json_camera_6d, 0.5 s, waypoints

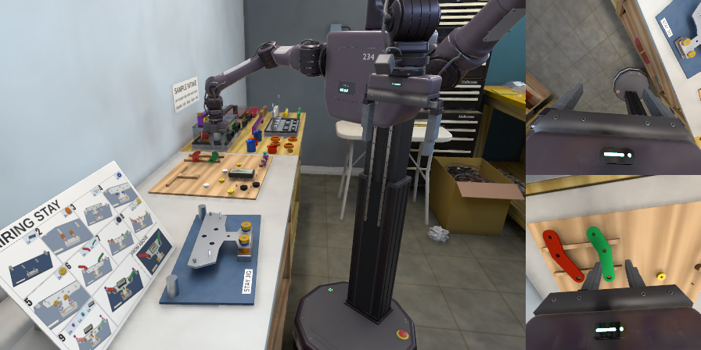R -216 -137 1635, 2 92 38, 98 6 -18, 42. L 248 -63 641, 2 92 39, -67 -28 69, 110. Base. Camera 1441, -2 -92 -39
{"right": {"position": [-0.216, -0.137, 1.635], "rotation": [0.190, -0.377, 0.906, 0.982, 0.055, -0.183], "gripper": 0.042}, "left": {"position": [0.248, -0.063, 0.641], "rotation": [-0.741, 0.272, -0.614, -0.672, -0.276, 0.688], "gripper": 0.110}, "base": [0.000, 0.000, 0.000]}

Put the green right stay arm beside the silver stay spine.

{"right": {"position": [-0.234, -0.093, 1.647], "rotation": [0.157, -0.384, 0.910, 0.987, 0.045, -0.151], "gripper": 0.042}, "left": {"position": [0.247, -0.063, 0.641], "rotation": [-0.741, 0.271, -0.615, -0.672, -0.277, 0.687], "gripper": 0.110}, "base": [0.000, 0.000, 0.000]}
